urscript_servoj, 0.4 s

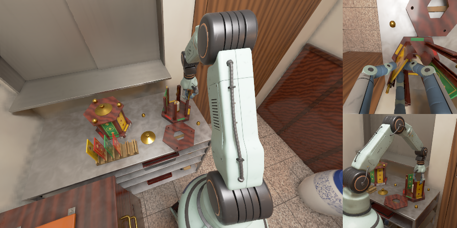R joints 27 35 92 -2 48 -70, 473 -258 171, -3 -6 -100, 70 71 -7, 17, tips 0 -17 146, 14 8 146, -14 8 147. Torso joints 310. Base. Head -34 51. Camera 32 168 756, 52 -35 -78, -56 -83 0
servoj([0.4625, 0.6050, 1.6136, -0.0431, 0.8428, -1.2271])
rq_move(224)
set_thumb([0.000, -0.017, 0.146])
set_index([0.014, 0.008, 0.146])
set_middle([-0.014, 0.008, 0.147])
set_torso([0.310])
set_base([0.000, 0.000, 0.0000])
set_head([-0.5961, 0.8983])

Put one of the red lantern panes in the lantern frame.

servoj([0.4666, 0.5188, 1.5734, -0.0387, 0.9688, -1.2380])
set_middle([-0.014, 0.009, 0.147])
set_base([0.000, 0.000, -0.0001])
set_head([-0.5936, 0.8981])
